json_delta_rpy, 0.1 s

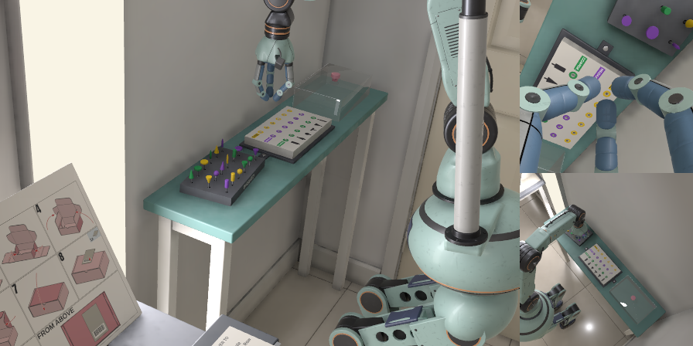R 425 112 187, 0 -1 -100, 100 8 0, 12, tips 0 -14 147, 12 7 147, -12 7 147. Base. Camera -288 1576 872, 39 -78 -49, -87 -48 9

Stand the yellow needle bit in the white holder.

{"arm": {"position": {"x": -1.0, "y": 21.8, "z": -4.9}}}
